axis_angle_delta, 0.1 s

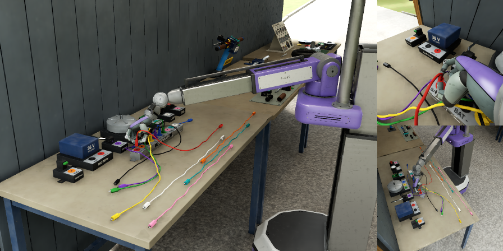R 806 469 61, -23 54 -81, 97 18 -16, 0, tips 16 37 104, 24 59 104, 7 32 69, -8 29 63, -17 31 55. Base. Camera 110 1986 805, 27 -89 -37, -96 -29 1

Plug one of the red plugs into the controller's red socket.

position: 0.0 -0.2 -0.4; rotation: -1.00 0.10 0.00 7.0; thumb: 0.3 1.0 -0.5; index: -0.2 -1.0 -0.6; middle: 0.0 0.0 0.1; ring: -0.1 0.0 0.0; little: 0.1 0.0 0.2
base: 0.0 0.0 0.0
